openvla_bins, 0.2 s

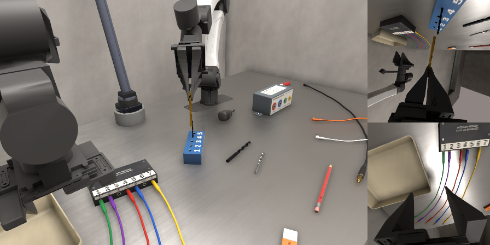R -185 108 397, 7 87 49, 81 -33 48, 75. L 16 -64 635, -4 81 -59, 100 -1 -8, 5. Camera 380, -4 -90 -44

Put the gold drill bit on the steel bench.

128 128 128 128 128 128 255 134 109 122 140 134 127 0
